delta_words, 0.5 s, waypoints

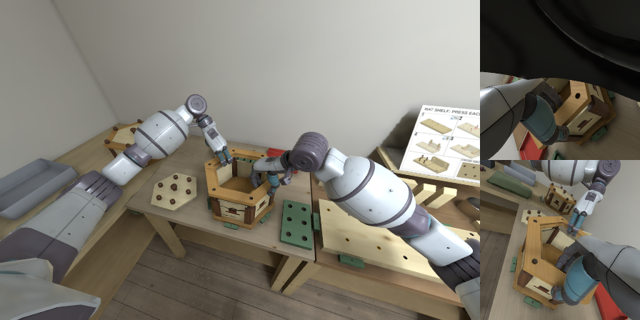R 91 490 396, 2 100 -2, -70 3 72, 40, tips 21 28 153, 33 88 154, 9 88 154. L -84 492 570, 19 96 20, -62 -4 78, 40, tips 22 -27 153, 34 -89 155, 9 -87 154. Base. Head 12 41. Camera 681, 0 66 75, 100 0 0

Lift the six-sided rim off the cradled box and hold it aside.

R right 68 up 4 near 12 ccw 9 close 14t502526493i499487497m499485495 L right 44 up 5 near 40 ccw 9 close 14t502477495i499513497m499511497 B500500500
